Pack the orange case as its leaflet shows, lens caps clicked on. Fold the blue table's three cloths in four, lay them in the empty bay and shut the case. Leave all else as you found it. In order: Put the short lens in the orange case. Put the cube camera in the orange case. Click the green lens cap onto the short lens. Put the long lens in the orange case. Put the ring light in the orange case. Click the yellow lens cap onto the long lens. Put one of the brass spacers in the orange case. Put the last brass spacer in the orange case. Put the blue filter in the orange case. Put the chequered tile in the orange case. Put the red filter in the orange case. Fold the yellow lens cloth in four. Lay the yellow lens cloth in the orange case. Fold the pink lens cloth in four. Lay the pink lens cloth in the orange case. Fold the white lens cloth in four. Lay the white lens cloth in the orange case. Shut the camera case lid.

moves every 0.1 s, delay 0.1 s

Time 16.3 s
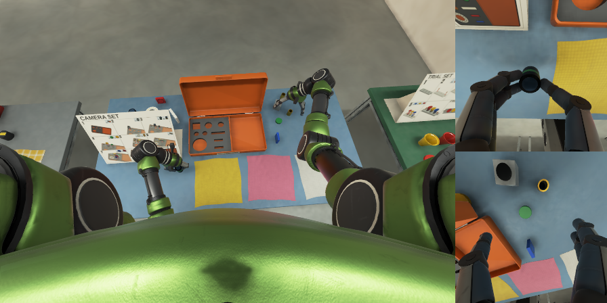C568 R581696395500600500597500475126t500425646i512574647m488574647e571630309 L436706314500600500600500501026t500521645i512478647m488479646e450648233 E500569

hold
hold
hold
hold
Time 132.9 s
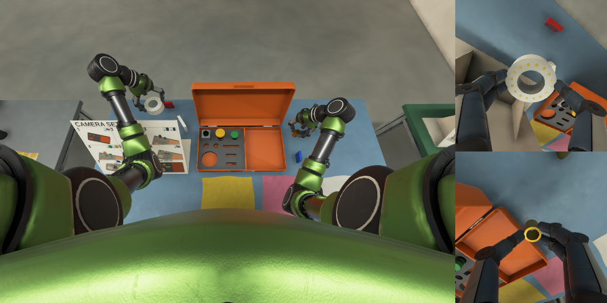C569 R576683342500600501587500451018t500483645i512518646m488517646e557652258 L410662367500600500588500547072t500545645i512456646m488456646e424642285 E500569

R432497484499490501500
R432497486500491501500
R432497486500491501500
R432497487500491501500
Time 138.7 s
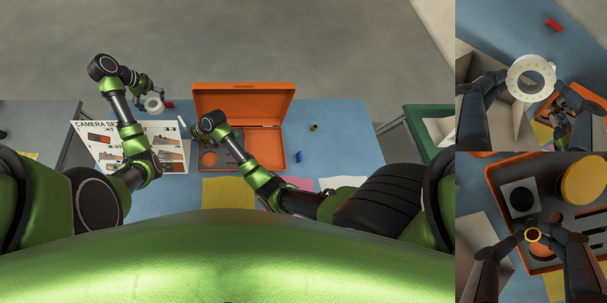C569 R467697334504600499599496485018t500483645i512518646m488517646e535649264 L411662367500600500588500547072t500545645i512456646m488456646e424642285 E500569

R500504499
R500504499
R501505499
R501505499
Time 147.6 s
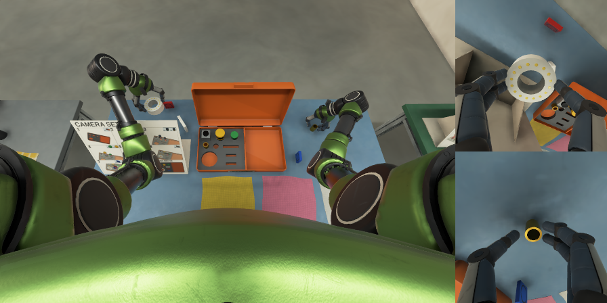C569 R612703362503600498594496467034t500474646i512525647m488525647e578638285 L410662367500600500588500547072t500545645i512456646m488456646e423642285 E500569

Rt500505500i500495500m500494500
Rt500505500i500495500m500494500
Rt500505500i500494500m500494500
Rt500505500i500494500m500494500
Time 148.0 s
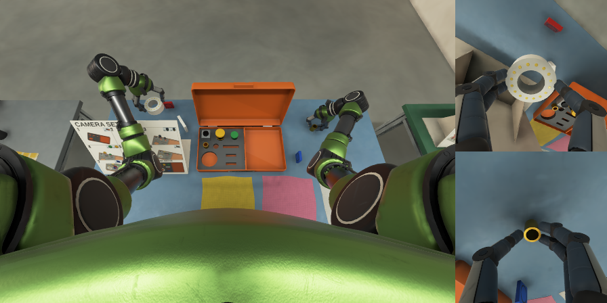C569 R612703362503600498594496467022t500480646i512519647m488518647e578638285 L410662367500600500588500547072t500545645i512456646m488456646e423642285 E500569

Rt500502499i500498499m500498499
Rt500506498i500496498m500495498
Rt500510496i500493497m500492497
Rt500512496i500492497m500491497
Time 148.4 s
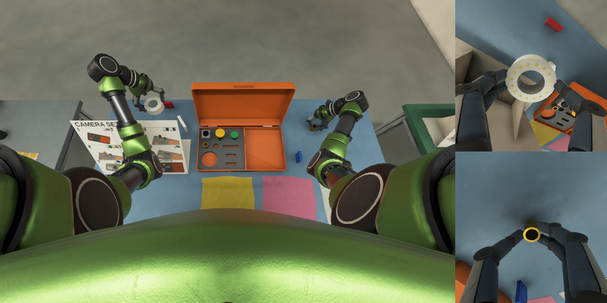C569 R612703362503600498594496467019t500481646i512518647m488516647e578638285 L410662367500600500588500547072t500545645i512456646m488456646e423642285 E500569

Ri500491497
Rt500511496
Rm500491496
hold
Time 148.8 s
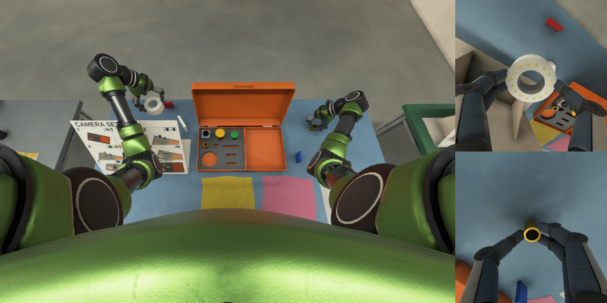C569 R612703362503600498594496467018t500482645i512518647m488516647e578638285 L410662367500600500588500547072t500545645i512456646m488456646e423642285 E500569

hold
R500493499
R498487498
R488479493
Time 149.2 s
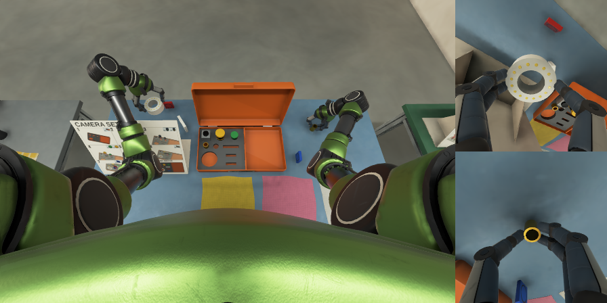C569 R612703362503600498594496467018t500482645i512518647m488516646e578638285 L410662367500600500588500547072t500545645i512456646m488456646e423642285 E500569

R475476487500499501500
R459477480500498501500
R448481474500497501500
R441485470500497501500
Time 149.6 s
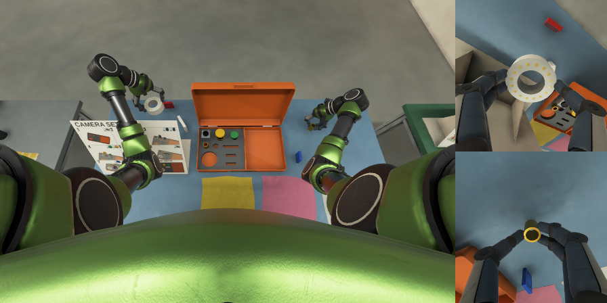C569 R604696358503600499595497468018t500482645i512518647m488516646e574642281 L410662367500600500588500547072t500545645i512456646m488456646e423642285 E500569

R439487469500497501500
R438488469500497501500
R439489469500497501500
R439489469500497501500
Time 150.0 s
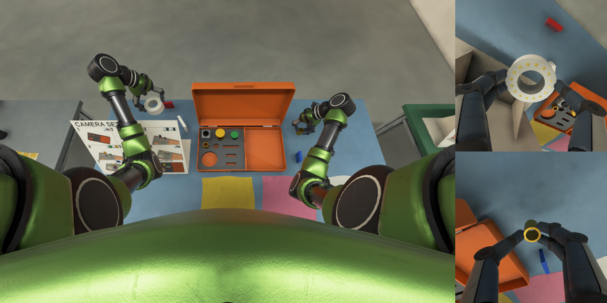C569 R585692349503600499596497471018t500482645i512518647m488516646e564648269 L410662367500600500588500547072t500545645i512456646m488456646e424642285 E500569

R439489468500497501500
R438488469500496502500
R438488470500496502500
R437489471500496502500
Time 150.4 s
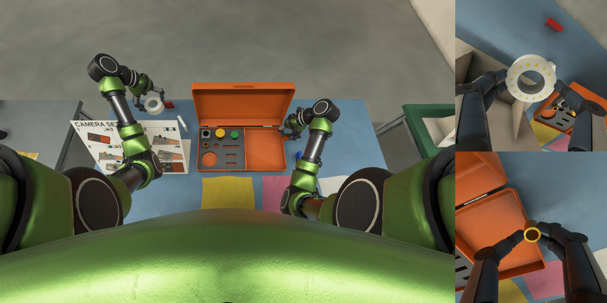C569 R566689340502600499597498475018t500482645i512518647m488516646e555652257 L410662367500600500588500547072t500545645i512456646m488456646e424642285 E500569

R437490473500496501500
R436491475500496501500
R435491479500496501500
R434492482500496501500
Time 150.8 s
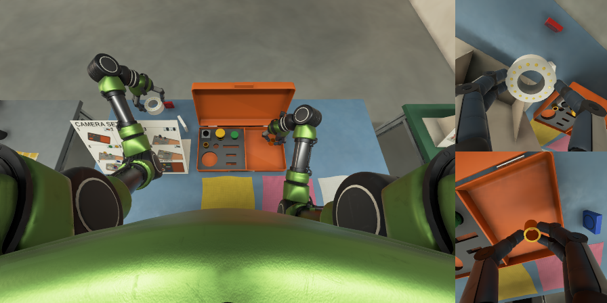C569 R546686332502600500598498479018t500482645i512518647m488516646e551653247 L411662367500600500588500547072t500545645i512456646m488456646e424642286 E500569

R433493486500495501500
R432495489499495501500
R432496494499494500500
R431498499499494500500
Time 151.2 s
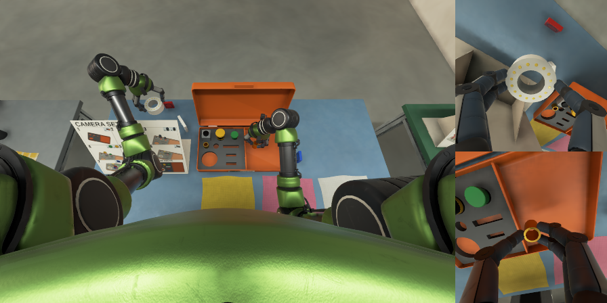C569 R523684328502600499599498485018t500482645i512518647m488516646e551653244 L411662367500600500588500547072t500545645i512456646m488456646e424642286 E500569

R431499504500493500500
R431500508500493500500
R431501510499493500500
R432502512499493499500
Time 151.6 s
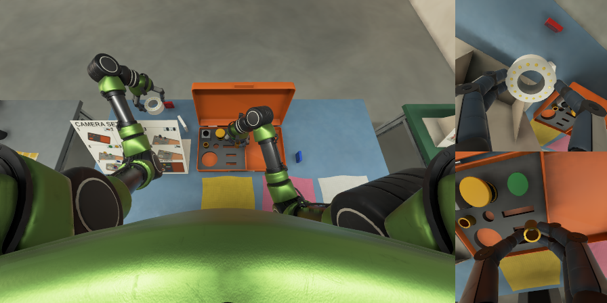C569 R504684329503600499600497491018t500482645i512518647m488516646e549653249 L411662367500600500588500547072t500545645i512456646m488456646e424642286 E500569

R435503512499493499500
R446509510
R459515508500496500500
R475518505
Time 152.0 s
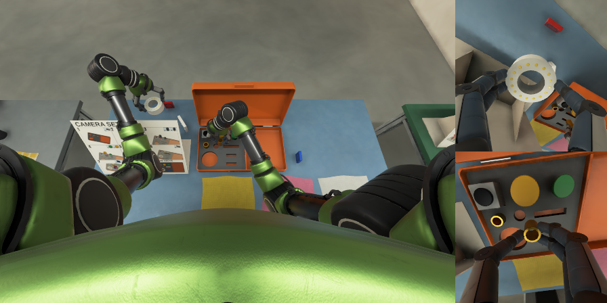C569 R485686333505600497600495498018t500482645i512518647m488516646e542651260 L411662367500600500588500547072t500545645i512456646m488456646e424642285 E500569

R487519503
R496518501
R499518501
R500515501
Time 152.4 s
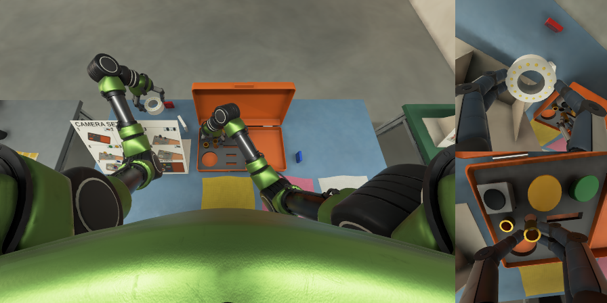C569 R480693334505600497600495500018t500482645i512518647m488516646e539650262 L411662367500600500588500547072t500545645i512456646m488456646e424642285 E500569

R500512500
R500507500
hold
hold
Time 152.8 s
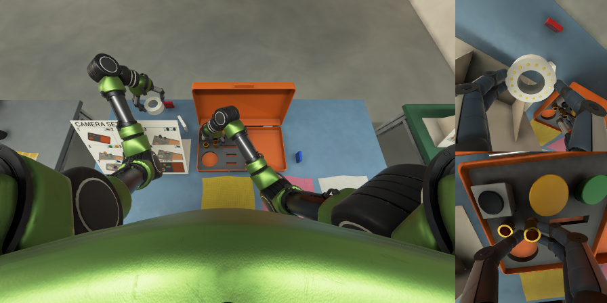C569 R479696334505600497600495500018t500482645i512518647m488516646e539650262 L411662367500600500588500547072t500545645i512456646m488456646e424642285 E500569

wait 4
R502499499
hold
hold
R502500499
R503501499
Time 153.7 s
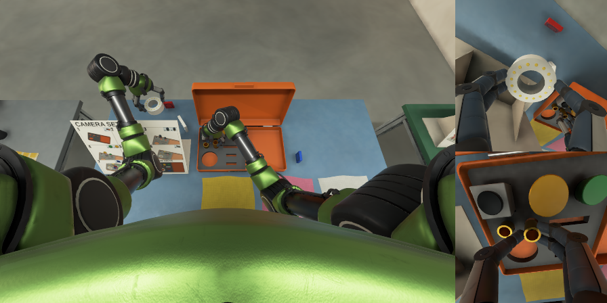C569 R480696334504600498600496500018t500482645i512518647m488516646e540650262 L411662367500600500588500547072t500545645i512456646m488456646e424642285 E500569

R503502499
R503502499
hold
hold
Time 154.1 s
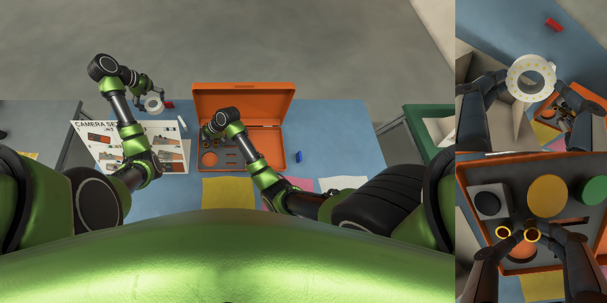C569 R480697334505600498600495500018t500482645i512518647m488516646e540651262 L411662367500600500588500547072t500545645i512456646m488456646e424642285 E500569

hold
R501501499
R501502499
R501503499
R501504499
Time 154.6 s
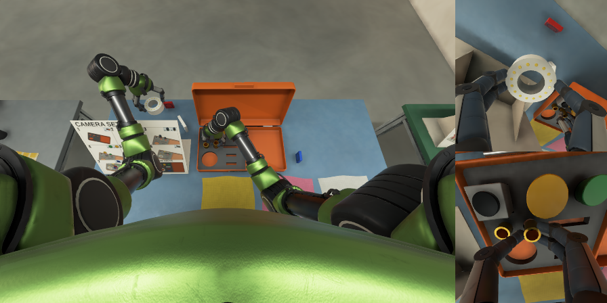C569 R480698334505600498600495500018t500482645i512518647m488516646e540651262 L411662367500600500588500547072t500545645i512456646m488456646e424642285 E500569

R501504499
R501506499
R501506499i500491497m500492498
R501506499
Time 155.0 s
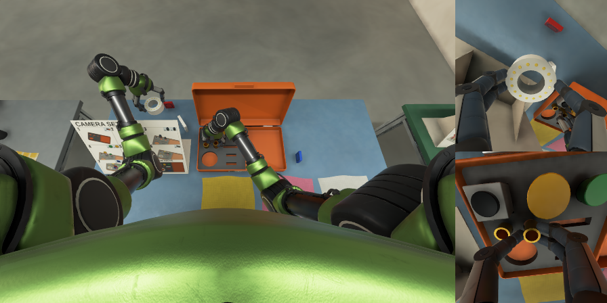C569 R480698334504600498600496500017t500481645i512517646m488515646e540651262 L411662367500600500588500547072t500545645i512456646m488456646e424642286 E500569

hold
R502505500
hold
hold
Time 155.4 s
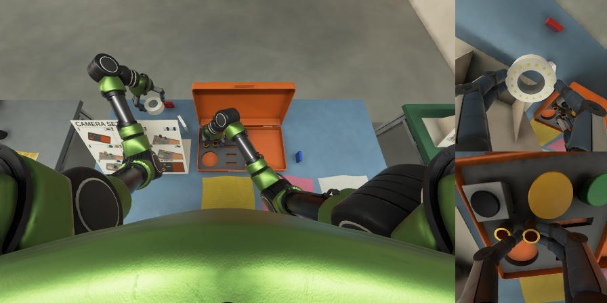C569 R480699335504600498600496500017t500481645i512516646m488515646e540651262 L411662368500600500588500547072t500545645i512456646m488456646e424642286 E500569

hold
R503503500
R503502500
R502501500
R502499499
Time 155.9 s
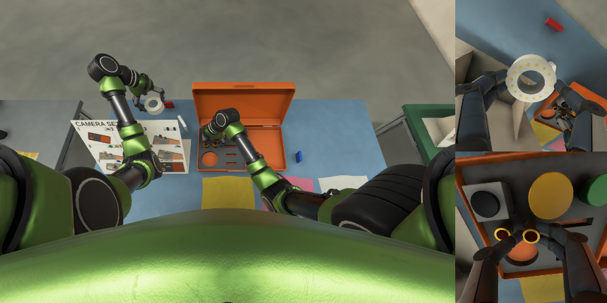C569 R480699335504600498600496500017t500481645i512516646m488515646e540651262 L411662368500600500588500547072t500545645i512456646m488456646e424642286 E500569

R501498499
R501498499
R500498499
R499498500
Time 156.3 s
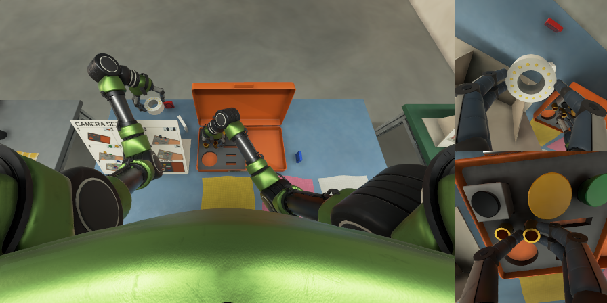C569 R480698334505600498600495500018t500481645i512517646m488515646e540651262 L411662368500600500588500547072t500545645i512456646m488456646e424642286 E500569

hold
R500498499
hold
hold
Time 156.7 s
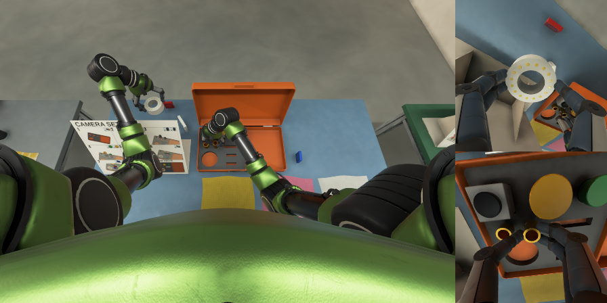C569 R479698335505600498600495500018t500482645i512517646m488516647e540650262 L411662367500600500588500547072t500545645i512456646m488456646e424642285 E500569

R501499499
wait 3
R500500499
hold
R500501498
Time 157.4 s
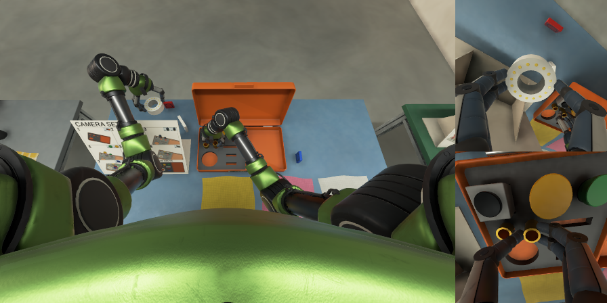C569 R479698334505600498600495500018t500482645i512517646m488516647e540650262 L411662367500600500588500547072t500545645i512456646m488456646e424642285 E500569

R501502498
R501503498
hold
R501502499
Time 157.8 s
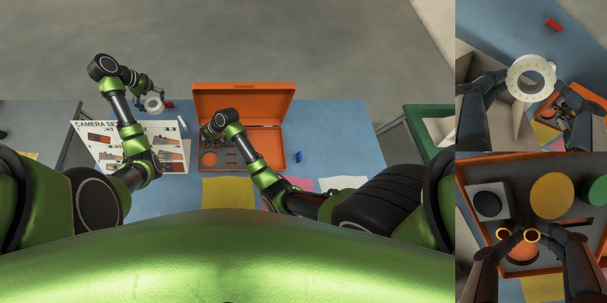C569 R479699334505600498600495500018t500482645i512517646m488516647e540651262 L411662367500600500588500547072t500545645i512456646m488456646e424642285 E500569

hold
hold
hold
hold
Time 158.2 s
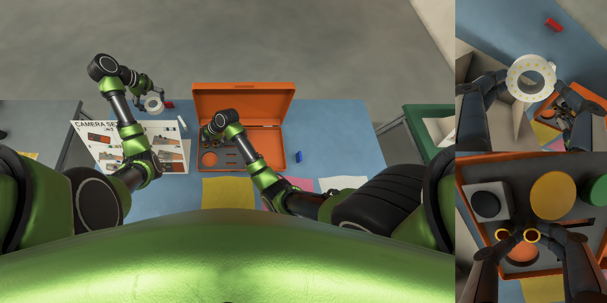C569 R479699334505600498600495500018t500482645i512517646m488516647e540651262 L411662367500600500588500547072t500545645i512456646m488456646e424642285 E500569

R502500499
R502501499
hold
hold
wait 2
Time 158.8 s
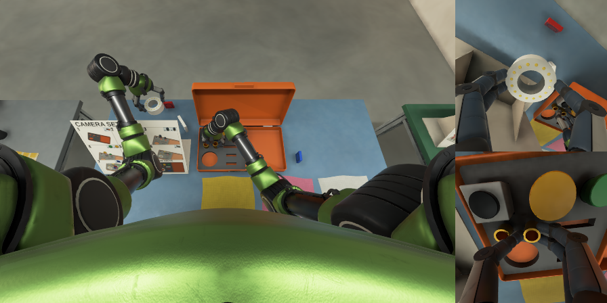C569 R480700334504600498600495500018t500482645i512517646m488516647e540651262 L411662367500600500588500547072t500545645i512456646m488456646e424642285 E500569

Rt500506498i500496499m500496499
Rt500500501i500499500m500499500
Rt500498500i500501500m500501500
Rt500497500i500503500m500503500
Rt500497499i500504499m500504499
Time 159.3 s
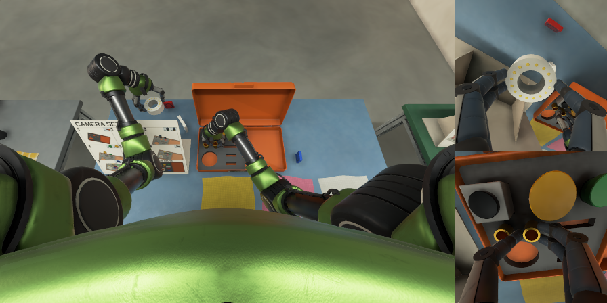C569 R480700334505600498600495500022t500479646i512519647m488518647e540651262 L411662367500600500588500547072t500545645i512456646m488456646e424642285 E500569

Ri500503500
Rt500499500m500502500
Rm500503500
hold
Rt500499500
hold
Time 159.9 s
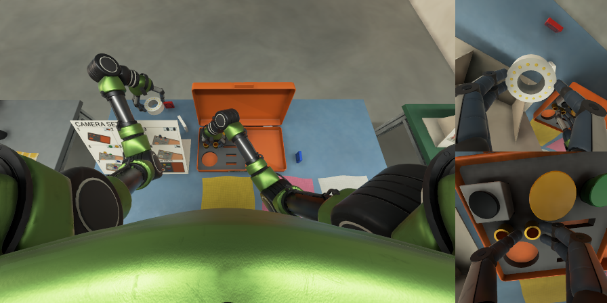C569 R480700334504600498600495500028t500477645i512522647m488522647e540651262 L411662367500600500588500547072t500545645i512456646m488456646e424642285 E500569

hold
R501498499i500501500 L501497499
R501492499e499492501 L501491499e500492501
R501483499e499483501 L501482499e500483501
R501474499e499475501 L501473499e500474502
R501466499e499471502 L501465498e499470503
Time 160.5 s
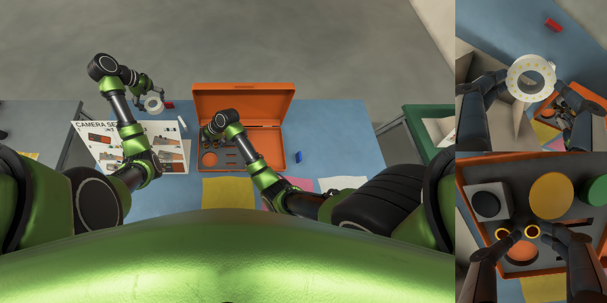C569 R483699337505600498600495500029t500476645i512523647m488523646e544649265 L414661370500600500588500547072t500545645i512456646m488456646e428640288 E500569

R501465499e499470502 L501464498e499469503
R501466499e499470502 L501465499e499469503
R501470499e499470501 L501469499e500470502
R501470499e499470501 L501469499e500470502
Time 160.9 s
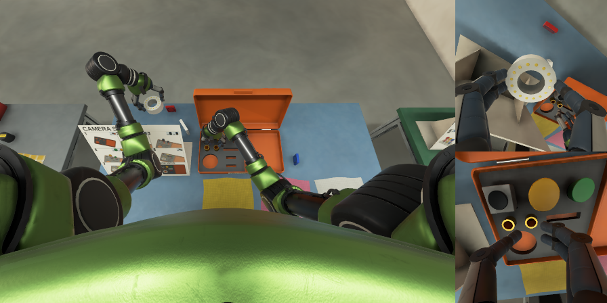C569 R486697337505600498600495501029t500476645i512523647m488523646e547649266 L416660370500600500588500548072t500545645i512456646m488456646e430639289 E500569

R501471499e500470501 L502471499e500470501
R501472499e500470501 L502471499e500470500
R501476499e500470501 L502476499e501471499
L501483499
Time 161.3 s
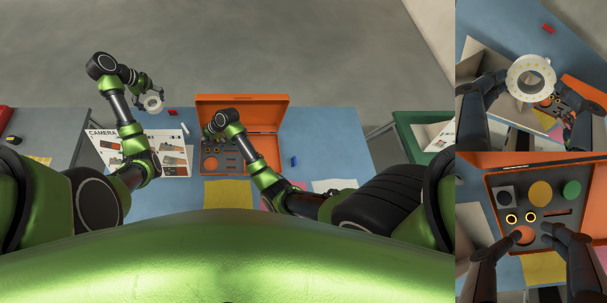C569 R487697342504600498600496500029t500476645i512523647m488523646e548649270 L418660375500600500588500547072t500545645i512456646m488456646e432640293 E500569

hold
hold
R501498499
L501498499
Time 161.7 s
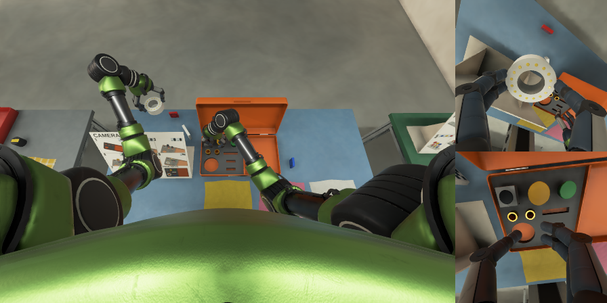C569 R485701341505600497600495499029t500476645i512523647m488523646e544652268 L416664375500600500589500546072t500545645i512456646m488456646e429643293 E500569

hold
hold
R506500498501496499500
R512502497502492498500
